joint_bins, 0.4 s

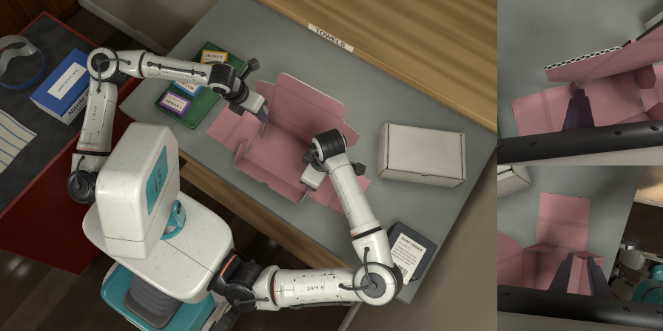R joints 141 51 -115 109 -58 95 -37, 391 -243 106, 4 0 -100, -100 1 -4, 30. L joints 116 24 -97 95 105 -68 69, 498 -14 76, 27 -33 -90, -10 -94 32, 0. Torso joints 198. Base. Camera -35 -298 1204, 31 20 -93, 53 -85 0

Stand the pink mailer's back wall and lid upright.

127 128 128 127 127 128 127 61 128 128 128 128 128 128 128 0 128 128 128 128
